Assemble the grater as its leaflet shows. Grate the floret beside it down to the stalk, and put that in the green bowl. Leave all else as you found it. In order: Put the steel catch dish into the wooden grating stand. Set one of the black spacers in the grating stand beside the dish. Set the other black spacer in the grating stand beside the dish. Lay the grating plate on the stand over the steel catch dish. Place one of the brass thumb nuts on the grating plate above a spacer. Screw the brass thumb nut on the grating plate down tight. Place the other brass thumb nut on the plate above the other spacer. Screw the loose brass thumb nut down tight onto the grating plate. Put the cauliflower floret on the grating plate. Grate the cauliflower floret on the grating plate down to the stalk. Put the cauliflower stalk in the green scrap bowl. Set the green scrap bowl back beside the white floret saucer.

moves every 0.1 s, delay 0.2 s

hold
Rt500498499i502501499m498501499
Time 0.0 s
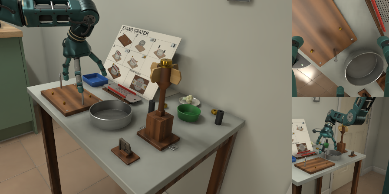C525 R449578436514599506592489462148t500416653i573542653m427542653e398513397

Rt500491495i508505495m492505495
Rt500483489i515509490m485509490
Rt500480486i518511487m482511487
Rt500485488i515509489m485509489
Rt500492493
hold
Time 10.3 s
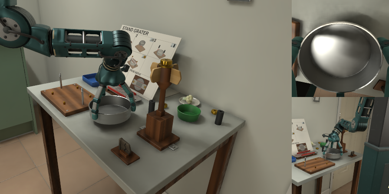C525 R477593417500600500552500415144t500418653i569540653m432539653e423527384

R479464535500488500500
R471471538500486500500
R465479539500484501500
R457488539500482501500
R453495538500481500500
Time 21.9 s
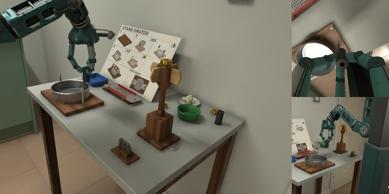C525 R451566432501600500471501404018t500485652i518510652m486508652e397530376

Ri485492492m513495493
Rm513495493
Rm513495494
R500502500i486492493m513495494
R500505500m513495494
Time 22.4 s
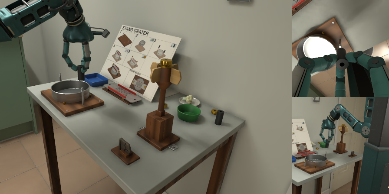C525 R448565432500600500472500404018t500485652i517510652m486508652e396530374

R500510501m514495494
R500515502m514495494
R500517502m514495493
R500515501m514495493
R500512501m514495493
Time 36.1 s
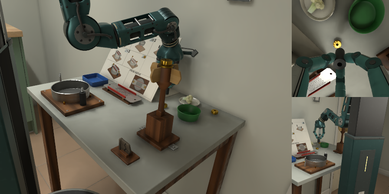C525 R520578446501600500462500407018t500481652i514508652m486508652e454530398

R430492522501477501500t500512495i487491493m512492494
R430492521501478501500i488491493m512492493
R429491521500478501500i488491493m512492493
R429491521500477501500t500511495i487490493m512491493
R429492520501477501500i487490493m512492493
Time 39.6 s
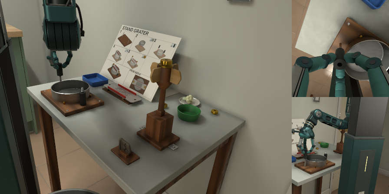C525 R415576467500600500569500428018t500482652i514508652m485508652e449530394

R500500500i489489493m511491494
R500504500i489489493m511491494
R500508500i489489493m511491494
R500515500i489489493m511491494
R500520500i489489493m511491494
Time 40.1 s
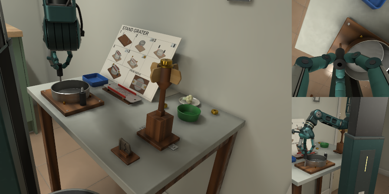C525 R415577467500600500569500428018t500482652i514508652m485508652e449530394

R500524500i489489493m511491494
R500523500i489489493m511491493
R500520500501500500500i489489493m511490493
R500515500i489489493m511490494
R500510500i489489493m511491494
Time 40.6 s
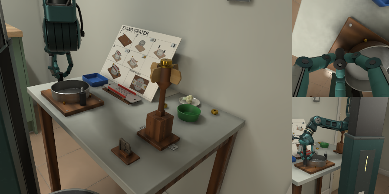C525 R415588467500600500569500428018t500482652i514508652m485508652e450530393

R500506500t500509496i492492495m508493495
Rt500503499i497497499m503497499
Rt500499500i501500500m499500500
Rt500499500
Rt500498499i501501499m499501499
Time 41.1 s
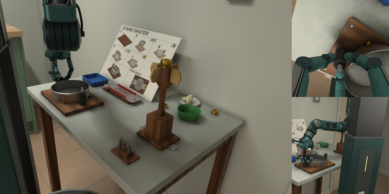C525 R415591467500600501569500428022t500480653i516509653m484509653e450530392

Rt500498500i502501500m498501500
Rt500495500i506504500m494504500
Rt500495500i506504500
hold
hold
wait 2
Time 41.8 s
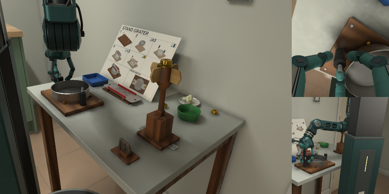C525 R415591467500600501569500428034t500474652i522513652m478513653e450530392

R500497500
R500493500
R500485500
R502478500t500497501i503502500m497502500
R507471500500499500500t500491501i507504500m492505500
R514468500499497500500t500486500i512507500m488507500
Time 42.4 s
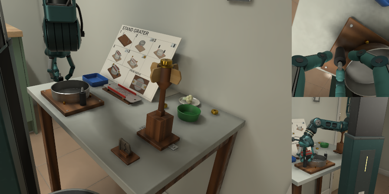C525 R415588467500600501569501428036t500474652i523513652m478513653e450530392

R525468500499494500500t500484500i514508500m485509500
R535472500500492500500t500483500i516509500m484509500
R547480499500490499500t500483500i516509500m484509500
R556489499500488499500t500487500i512507500m488507500
R562496499499486499500
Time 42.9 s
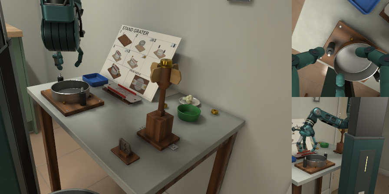C525 R424573467499600501574501433073t500455653i538522653m461522653e449530392

R564503499499485500500
R563512499499486500500
R559520500500487499500
R552527500500489499500
R545532499499490499500
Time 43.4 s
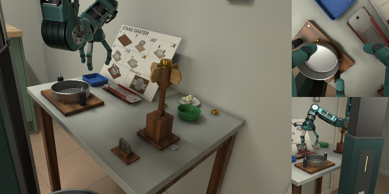C525 R458573467499600501589501454099t500442653i550529653m450529653e451530400

R536533499499492499500
R526530499500494499500
R517522500500496499500
R511514500
R505506500
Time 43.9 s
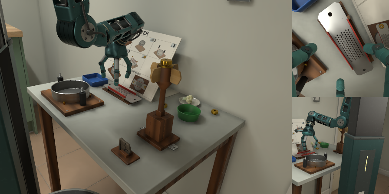C525 R476587467499600500594501467100t500442653i550529653m450529653e456529406

hold
R500500500
hold
R500501500
R500504500
R500508501
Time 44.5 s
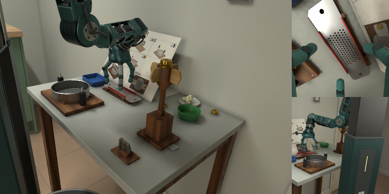C525 R479590467500600500595500469100t500442653i550529653m450529653e457529407

R500515501500499500500
R500519501
R500518500
R500512500
R500506500
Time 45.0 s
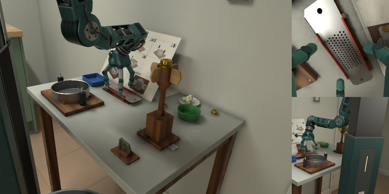C525 R479596467500600500595500470100t500442653i550529653m450529653e458528408

R500502500
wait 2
Rt500505500i496498500m503498500
hold
Ri496498500m503498500
Rt500503500i496498500m504498500
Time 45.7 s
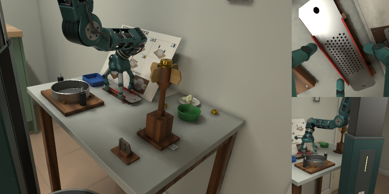C525 R479599467500600500595500470098t500443653i549528653m450529653e458528409

Rt500504500i496498500m504498500
Rt500504500i496498500m504498500
Rt500505500i496498500m504498500
Rt500505500i500500499m504498500
Rt500500499m504498500
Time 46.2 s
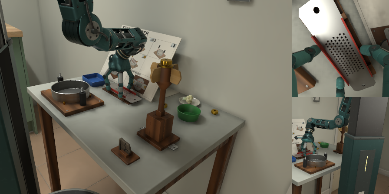C525 R479599467500600500595500470083t500451653i543525653m457525653e458528409

Rm504497500
Rt500498500m505497500
hold
Rt500501500i498499500m501499499
Rt500507499i491495500m507496498
Rt500512498i485491498m514492496
Rt500514498i481489497m517490496
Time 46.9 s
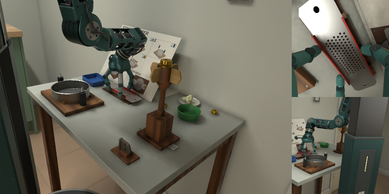C525 R479599467500600500595500470081t500451653i545526652m461523653e458528409

hold
hold
hold
R500496500
R500491500
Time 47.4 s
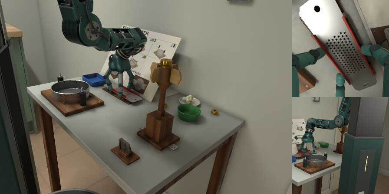C525 R479599467500600500595500470071t500459652i545526652m466519652e458528409

R496483499
R491476496
R484468493
R476464491
R465467487500499500500
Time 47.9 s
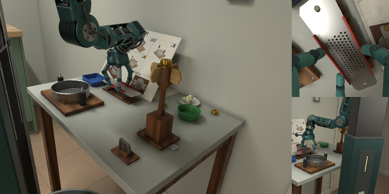C525 R476592466500600500595500470071t500460652i545526652m467519652e457529407

R456473483
R450481480
R446488479500499501500
R444495479
R446498479500499501500
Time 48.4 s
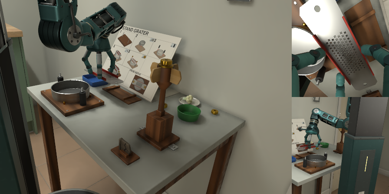C525 R453577457501600500596499471071t500460652i545526652m467519652e447530391

R453500482500499500500
R461500485
R473500490
R483500494
R492500498
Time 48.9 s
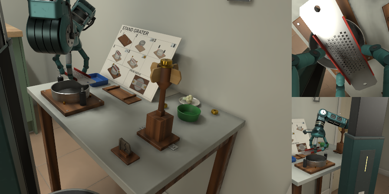C525 R431577448501600500596499472071t500460652i545526652m467519652e449528378

hold
R500500500500499501500
hold
hold
R500500500501500500500
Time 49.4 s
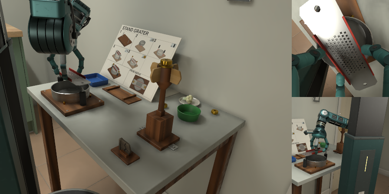C525 R429577447500600500596500473071t500460652i545526652m467519652e450528377

R500502500501501500500
R500504498
R499505498501501499500
R499504498
R499503499
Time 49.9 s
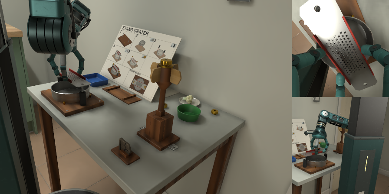C525 R429579447500600501596500472071t500460652i545526652m467519652e450528376

R500503499
R500504500
R500506500
R500506500
R500505500
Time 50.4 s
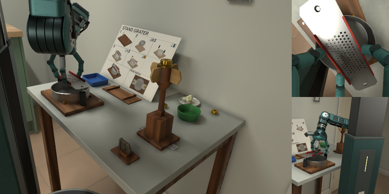C525 R428581447501600501596500472071t500460652i545526652m467519652e450528375

R500503500
hold
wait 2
R500501500
R500503500
R500505500
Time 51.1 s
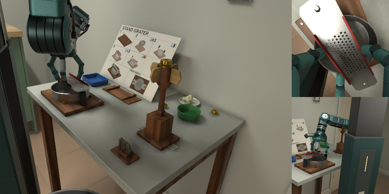C525 R428583447501600501596500472071t500460652i545526652m467519652e450528375

R500506500
R500505500
R500504500
hold
Rt500506499m511494497
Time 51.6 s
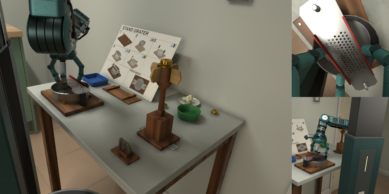C525 R428585447501600501596500472071t500460652i545526652m467519652e450528375

Rt500501500i486492498m505497499
Rt500490501i497498500m492504501
Rt500483501i504503500m484509501
Rt500483500i506503500m483510500
Ri506504500m487507500
Rt500497500i503502500m495503500
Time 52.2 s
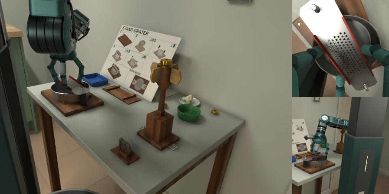C525 R428586447501600502596500471088t500447653i547527653m457525653e450528375

Rm499500500
Rt500501500
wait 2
R500497500
R501493500
R504489500500502500500
R508485499500505500500t500502500i498499500m502499500
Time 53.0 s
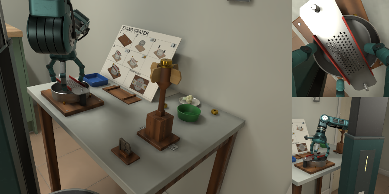C525 R428585447501600502596500472101t500442652i551529653m449529653e450528375

R517483498500509500500t500507500i493496500m507496500
R528484498500514500500t500511500i490494500m510494500
R541487498500521500500t500510500i490494500m510494500
R551490498500526500500t500511500i490494500m510494500
R559495496499531500500t500511500i490494500m510494500
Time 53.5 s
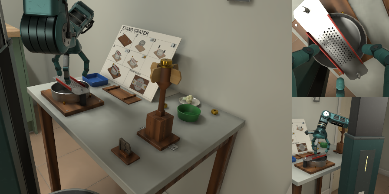C525 R437577446500600502590500457083t500451652i543525653m457525653e445527372

R563498496499533499500t500512500i489494500m511494500
R564500497500533499500t500505500i496498500m504498500
R561500497500531499500t500505499i494496498m506496498
R553500497500527499500t500502500i498499500m502499500
R542499497499522499500i498499500m502499500
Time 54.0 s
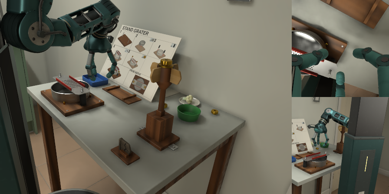C525 R467575445500600501555501416055t500465652i531518653m469518653e435528380

R529499499499515499500t500506499i492496498m508496498
R518500500500509499500t500500501i499500500m501500500
R509501499500504499500t500505499i494497499m506497499
R503500500t500499500i502501501m498501501
hold
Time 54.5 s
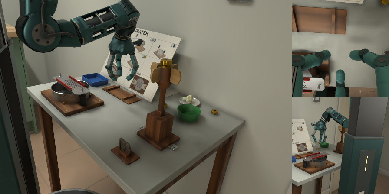C525 R484575444501600501528501404044t500469652i526515651m474515651e437529386

Rt500499501i502501501
R500500500
R500505500e499505500
R500512500e499512500
R500520500e499519499
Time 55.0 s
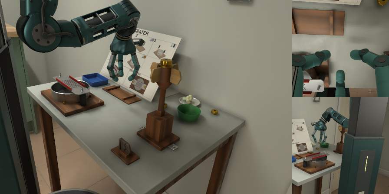C525 R484575444501600501528500404045t500470653i526515652m473515652e437529386

R500526500e499521499
R500526500e499522499
R500523500e499522500
R500521500e500522500
R500522500e500522500
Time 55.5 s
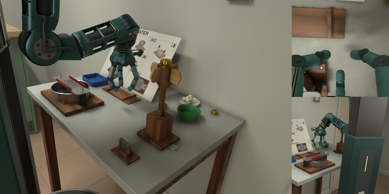C525 R484588444501600501528500404045t500470653i526515652m473515652e437540386

R500519500e500522500
R500512500e500519500
hold
hold
hold
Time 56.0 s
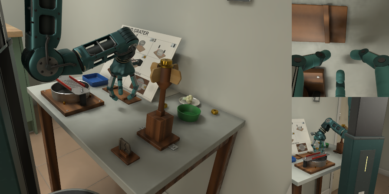C525 R484595444501600501528500404045t500470653i526515652m473515652e437548386

hold
R500500500
R502499499500499499500
R505498498499496496500
R512496495498491491500
R519493493497485486500
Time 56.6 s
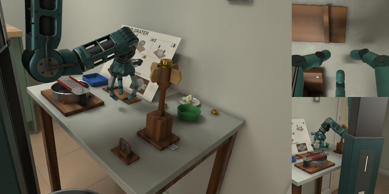C525 R485595444502600501529500404045t500470653i526515652m473515652e437549386

R527490489494479481500
R534488487490474476500
R538486486486470473500
R540485487484467472500
R538483490482466474500
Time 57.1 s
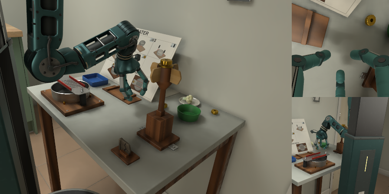C525 R501589438539592496559472424045t500470653i526515652m473515652e439549387

R536482493481466476500
R532481497480466479500
R529481500479466482500
R526482503478467484500
R523485505477467486500
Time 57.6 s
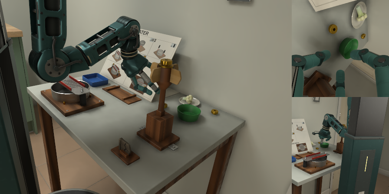C525 R519579435573569505568429482045t500470653i526515652m473515652e442550389

R520488506476467489500
R517490506475467492500
R515493506474467494500
R514497506473468496500
R513501506472468498500
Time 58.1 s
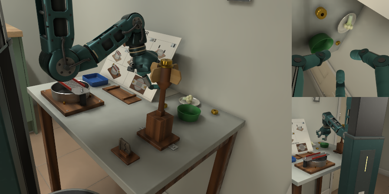C525 R529573438577560523545425548045t500470653i526515652m473515652e447550394

R512504505472467501500
R512508504471466504500
R513510502470466506500
R515512501470466508500
R518513499470466510500
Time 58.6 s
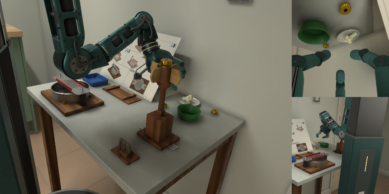C525 R535575441561573530507457590045t500470653i526515652m473515652e453550399

R523515498471465511500
R528516497471464513500
R534516496473462514500
R541516496476461515500
R548517496481462514500
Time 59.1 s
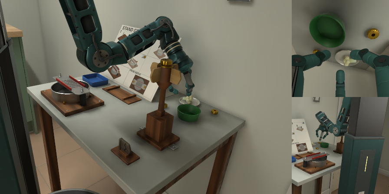C525 R546583439529595514452502588045t500470653i526515652m473515652e467547408

R554517498487463512500
R552515500493467510500
R546513502497473508500
R535510502500481505500
R524507502502488502500
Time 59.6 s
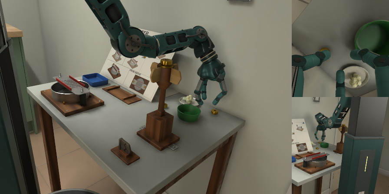C525 R570592438503600498409504541045t500470653i526515652m473515652e490536416

R513503502502493501500
R505501502
R501500501
R500500501501500499500
hold
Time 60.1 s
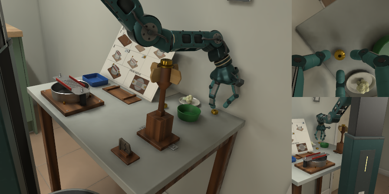C525 R579594439499600499403499525045t500470653i526515652m473515652e502527418

hold
R499504501
R499509503
R499516504
R501521504
